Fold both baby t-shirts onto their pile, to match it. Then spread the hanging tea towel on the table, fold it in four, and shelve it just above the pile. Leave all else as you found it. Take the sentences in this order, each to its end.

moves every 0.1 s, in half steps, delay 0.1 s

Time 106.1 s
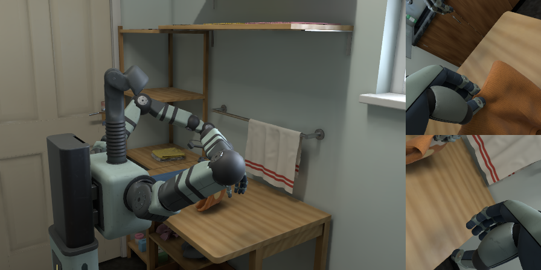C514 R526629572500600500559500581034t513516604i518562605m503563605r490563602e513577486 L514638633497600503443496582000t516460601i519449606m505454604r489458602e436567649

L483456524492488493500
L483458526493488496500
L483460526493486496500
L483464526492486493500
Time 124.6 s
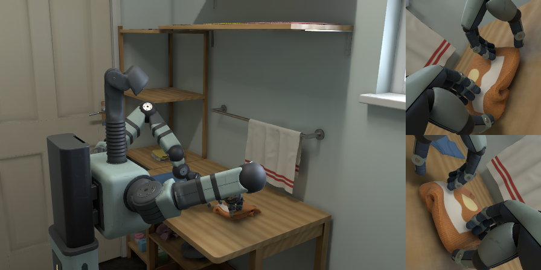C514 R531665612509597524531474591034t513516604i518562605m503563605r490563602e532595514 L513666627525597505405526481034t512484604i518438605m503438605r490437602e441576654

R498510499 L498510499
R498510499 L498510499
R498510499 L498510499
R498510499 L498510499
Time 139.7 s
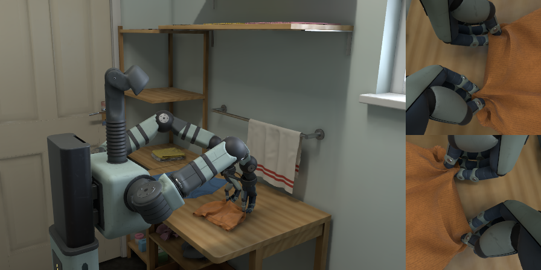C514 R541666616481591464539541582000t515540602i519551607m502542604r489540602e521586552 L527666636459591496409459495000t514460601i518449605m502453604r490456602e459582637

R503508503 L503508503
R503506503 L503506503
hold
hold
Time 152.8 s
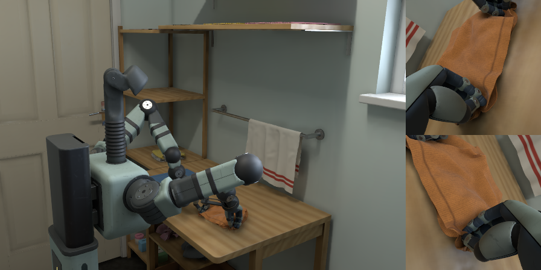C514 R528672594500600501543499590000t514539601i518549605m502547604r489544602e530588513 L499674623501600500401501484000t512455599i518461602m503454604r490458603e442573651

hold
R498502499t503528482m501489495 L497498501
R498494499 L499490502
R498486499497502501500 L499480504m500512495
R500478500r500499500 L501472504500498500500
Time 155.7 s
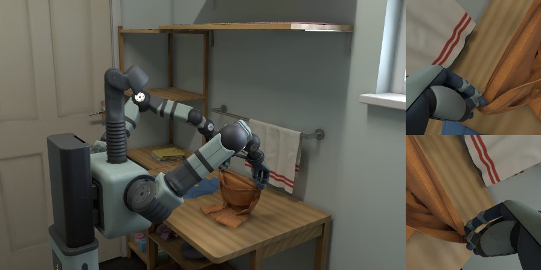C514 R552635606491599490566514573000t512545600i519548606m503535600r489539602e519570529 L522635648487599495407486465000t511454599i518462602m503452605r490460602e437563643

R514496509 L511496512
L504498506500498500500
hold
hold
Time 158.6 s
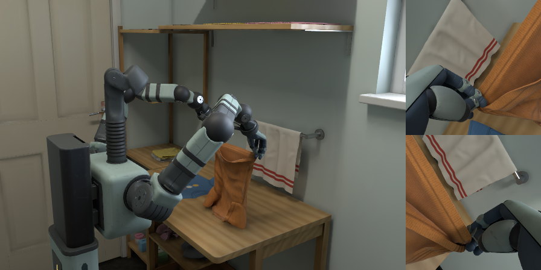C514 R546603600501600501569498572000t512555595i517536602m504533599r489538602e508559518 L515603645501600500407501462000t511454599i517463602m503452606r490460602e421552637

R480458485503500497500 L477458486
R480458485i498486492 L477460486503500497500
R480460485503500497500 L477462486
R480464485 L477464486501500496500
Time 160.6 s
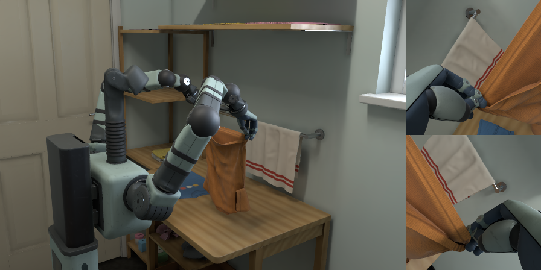C514 R537584593506600505569492572000t512555595i518537602m504533599r489538602e498554510 L506584638507600503408508462000t511454599i517464601m503452606r490460602e411549633

hold
hold
hold
hold
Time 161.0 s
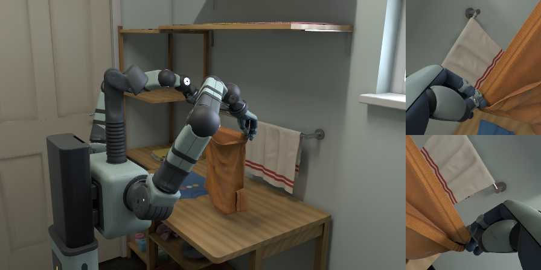C514 R537584593506600505569492572000t512555595i518537602m504533599r489538602e498554510 L506584638507600503408508462000t511454599i517464601m503452606r490460602e411549633

hold
hold
hold
hold
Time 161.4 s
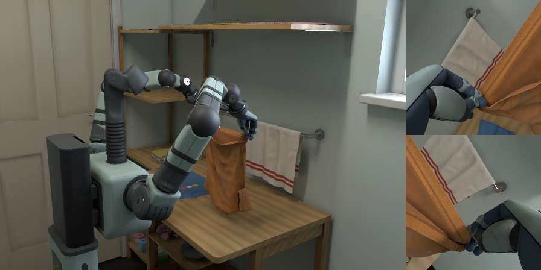C514 R537584593506600505569492572000t512555595i518537602m504533599r489538602e498554510 L506584638507600503408508462000t511454599i517464601m503452606r490460602e411549633

hold
hold
hold
hold
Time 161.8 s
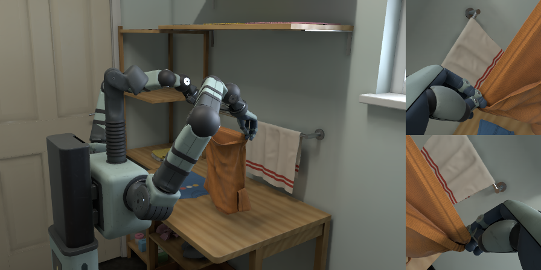C514 R537584593506600505569492572000t512555595i518537602m504533599r489538602e498554510 L506584638507600503408508462000t511454599i517464601m503452606r490460602e411549633

hold
hold
hold
hold
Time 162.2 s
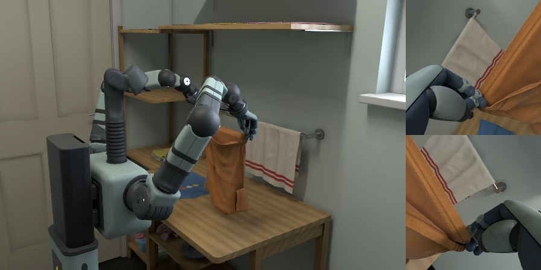C514 R537584593506600505569492572000t512555595i518537602m504533599r489538602e498554510 L506584638507600503408508462000t511454599i517464601m503452606r490460602e411549633

R486498491 L486498491e495502509
R474498483 L474498483e488504515
R465498478 L468500476e485506518
R465498479 L466500476e488506517
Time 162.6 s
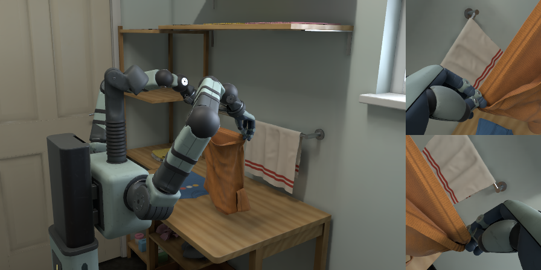C514 R534584591506600506569492572000t512555595i518537602m504533599r489538602e497554508 L503584636507600502408508462000t511454599i517464601m503452606r490460602e409549635

R467500480 L467500478e490506518
R469502481 L471502480e492506516
R470502481 L473502480e488504511
R470500481 L471502480e486502504
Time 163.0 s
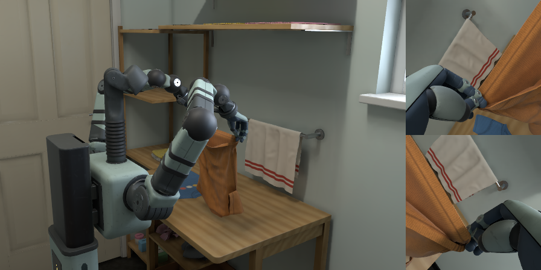C514 R527585587506600505569492572000t512555595i518537602m504533599r489538602e496554503 L496584631508600502408508462000t511454599i517464601m503452606r490460602e407550638

R472500482 L473502480
R474502485502500501500 L477504481503500499500
R479504487e508508488 L480504485
R482504490e510508491 L483504488500500500500
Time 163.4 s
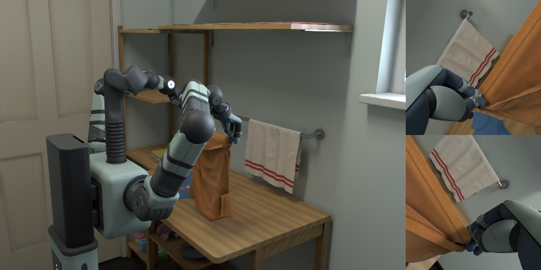C514 R522585583506600506569492572000t512555595i518537602m504533599r489538602e494554499 L491585628508600504408509462000t511454599i517464601m503452606r490460602e403550639

R487506494 L488506492
R492508497 L492508497
R498512499 L499514502
R505520504 L505520504499500502500
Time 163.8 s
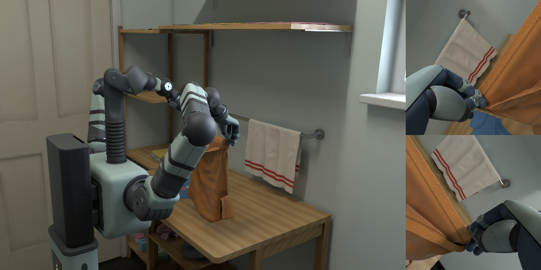C514 R520587582506600506569492572000t512555595i518537602m504533599r489538602e496556498 L490587626508600503408508463000t511454599i517464601m503452606r490460602e402551640

R512528508497498501500 L512528508
R517536512 L517536512499500502500
R519540513497500501500 L518540515499500504500
R519540513 L520540515
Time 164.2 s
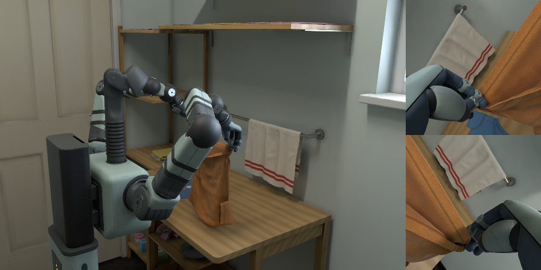C514 R523594584505600505569493572000t512555595i518537602m504533599r489538602e499557499 L493594628506600503408507462000t511454599i517464601m503452606r490460602e404552642

R520538515499500502500 L521538513499500502500
R520538515499500502500 L519536513499500502500
R521538513497500501500 L520536515499500502500
R523536514497500501500 L523536519
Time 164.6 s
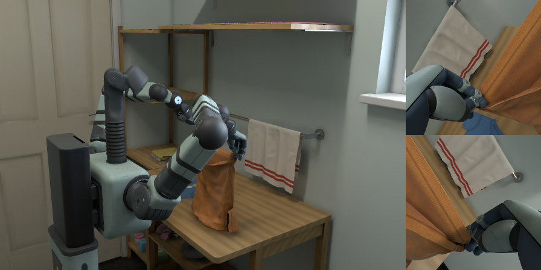C514 R528602587503600504569495572000t512555595i518537602m504533599r489538602e503559501 L498602631504600502407504462000t511454599i517464601m503452606r490460602e409554645

R524536517 L525536519499500502500
R525538519497500501500 L526538517
R527538520 L526538517499500502500
R528536518499500502500 L527536520
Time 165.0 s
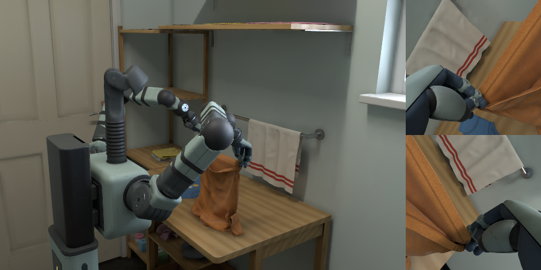C514 R533610591502600502569497572000t512555595i518537602m504533599r489538602e507561505 L503610635502600501407503462000t511454599i517464601m503452606r490460602e415556647

R528536518499500502500 L528536522499500502500
R529538520e526518528 L529538520
R529538520497500501500e526520528 L529538520499500502500
R527538520 L529538520
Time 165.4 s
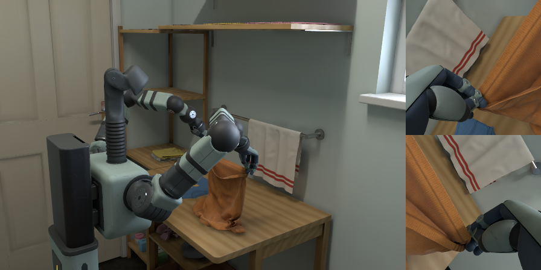C514 R540618596501600501569499572000t512555595i518537602m504533599r489538602e512564510 L510618640501600501407501462000t511454599i517464601m503452606r490460602e421559649

R528538518 L527538520
R527538520500500500500 L527538520500500500500
R530538519 L527538520
R529538520 L527538520
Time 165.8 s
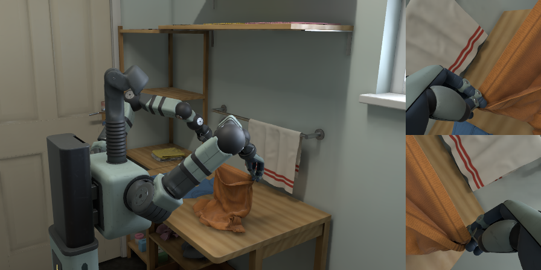C514 R546627600500600500569500572000t512555595i518537602m504533599r489538602e516567516 L516627644500600500407500462000t511454599i517464601m503452606r490460602e427563651

R527538520 L529538520500500500500
R527538520 L529538520
R530538519 L529538520
R528538518 L527538520
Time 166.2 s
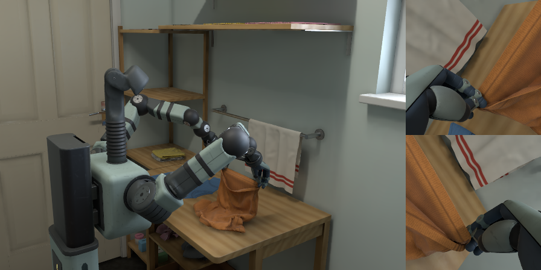C514 R553635605500600500569500572000t512555595i518537602m504533599r489538602e520571521 L523635649500600500407500462000t511454599i517464601m503452606r490460602e434568652

R528538518 L527538520
R527536520 L527536520
R525534519 L527534520
R526532517 L525532519
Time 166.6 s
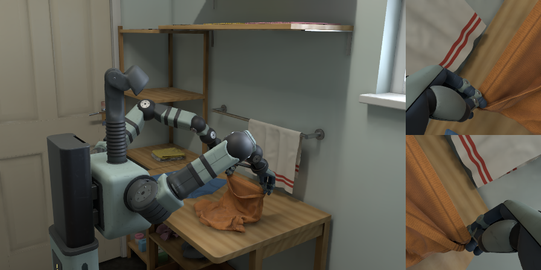C514 R559643609500600500569500572000t512555595i518537602m504533599r489538602e523576527 L529643653500600500407500462000t511454599i517464601m503452606r490460602e440573653

R526532515 L523532519
R524532517 L524532517
R522530516 L524530517
R522528516 L522528516
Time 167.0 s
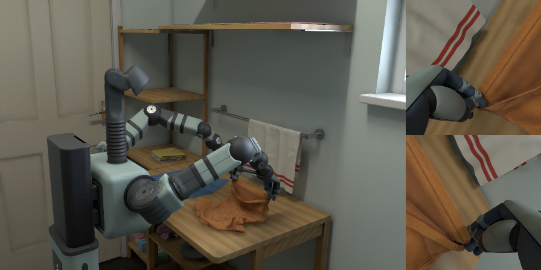C514 R565651613500600500569500572000t512555595i518537602m504533599r489538602e525580532 L535651657500600500407500462000t511454599i517464601m503452606r490460602e445579653

R522528516 L520528515
R521526513 L520526515
R519524513 L520526515
R519524513 L518524515
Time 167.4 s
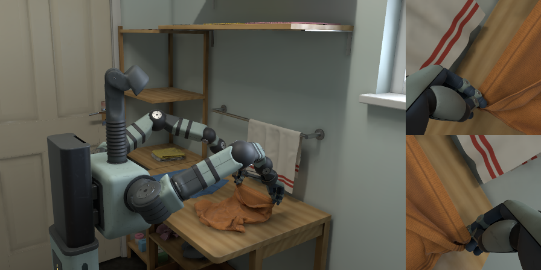C514 R570657617500600500570500572000t512555595i518537602m504533599r489538602e527585537 L540657661500600500407500462000t511454599i517464601m503452606r490460602e450584652

R519524513 L519522513
R516522514 L517522512
R517520512 L515522512
R515518512 L515520512
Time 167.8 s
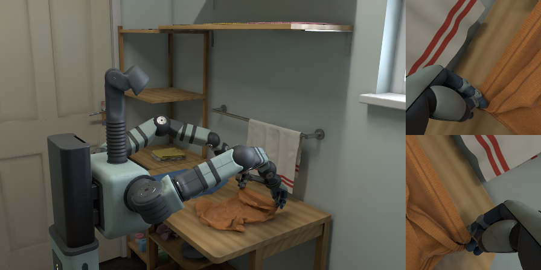C514 R575662619500600500570500572000t512555595i518537602m504533599r489538602e527590542 L545662664500600500407500462000t511454599i517464601m503452606r490460602e455589651

R514516509500498500500 L513518511
R512518508 L513516511
R512516508 L512514508
R510514508 L510514508
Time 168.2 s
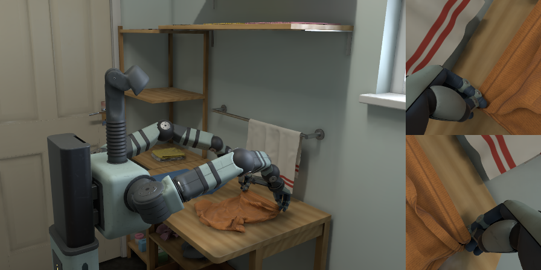C514 R578666622499600500569500572000t512555595i518537602m504533599r489538602e528594546 L548666666500600500407500462000t511454599i517464601m503452606r490460602e458594649

R510510508 L508512507
R508512507 L508510507
R509510505 L508510507
R507508504 L506510506
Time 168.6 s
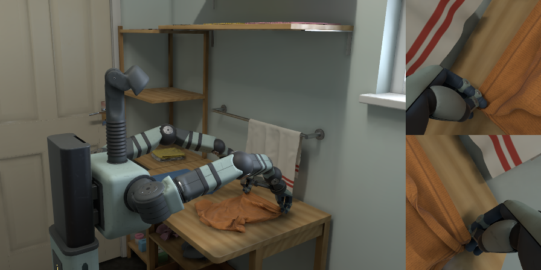C514 R581669624499600500569500572000t512555595i518537602m504533599r489538602e527597549 L551669668500600500407500462000t511454599i517464601m503452606r490460602e461598647

R503504503
L498500499
hold
hold
hold
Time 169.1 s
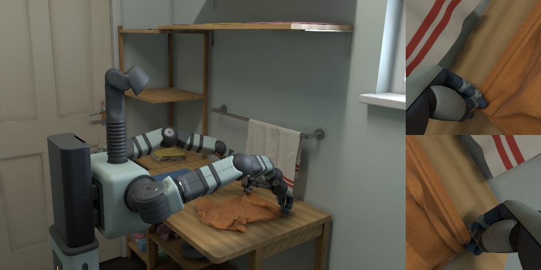C514 R582670624500600500569500572000t512555595i518537602m504533599r489538602e527599551 L552670668500600500407500462000t511454599i517464601m503452606r490460602e462601647

hold
hold
R497498497 L496498501
hold
hold
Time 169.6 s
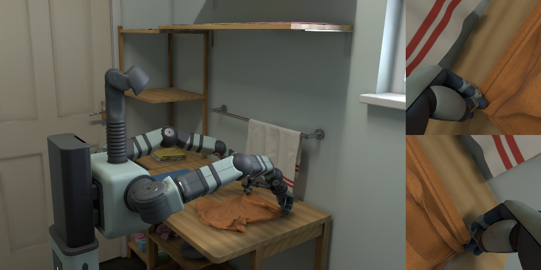C514 R582670624500600500569500572000t512555595i518537602m504533599r489538602e527599550 L552670668500600500407500462000t511454599i517464601m503452606r490460602e462601647

hold
R502498501t504511492i498487493m500501501r500501500 L501498503t506481487i499509495m501513494r500499500
R507498504t502499501i499495497m500505503r500504500 L504498506t503493496i500502499m501508496r500496500
R508498507t501481508i500507502m499513506r500508500 L506500506t502512504i501490504m500500499r500490500
R507498504499500497500t500479509i501507502 L504500506t501515505i501489504r500493500
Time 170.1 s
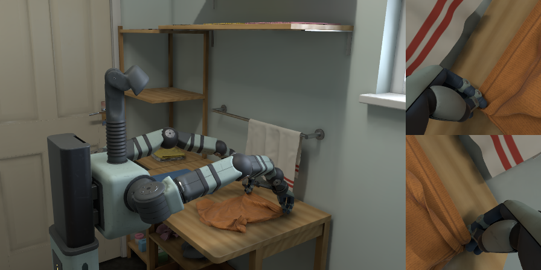C514 R583670625499600500569500572000t512554596i518538603m504533599r489540602e527600551 L553670669500600500407500462000t512454599i518464601m503452606r490458602e463601646

R506498502t500476509i501511503m499511505r500508500 L503498503t501522506i501486504m500497499r500492500
R504498501t500480508i500508502m499513506r500502500 L503496503t502521506i500492502m500500499r500498500
R504498501t500477508i500509502m499514506r500504500 L501498503t503519504i500491502m500496500r500496500
R504496501t501481508i500506502m499512506r501500500 L499498504t501504501m500499501r500498500
